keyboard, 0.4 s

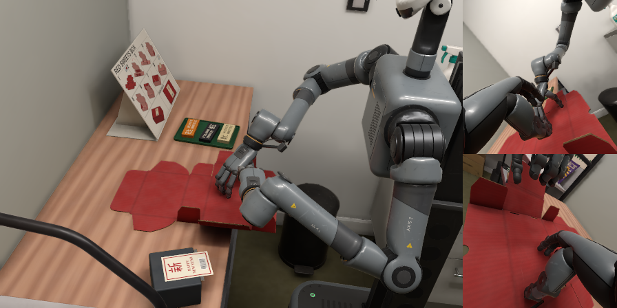R 76 914 1153, -1 100 0, -77 -1 -64, 78, tips 17 0 123, 28 94 125, 6 93 124, -17 95 121. L 108 809 1010, -5 83 56, 5 56 -83, 50, tips 17 -14 124, 27 -80 124, 6 -80 125, -16 -81 121. Base. Camera 931, 3 56 82, 100 -6 0

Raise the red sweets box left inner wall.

L> a29 f28 w20 k9 q7 l3 z27 thumb 0 14 0 index 1 -14 0 middle 0 -14 0 ring -1 -14 0 B 0 0 -0.1
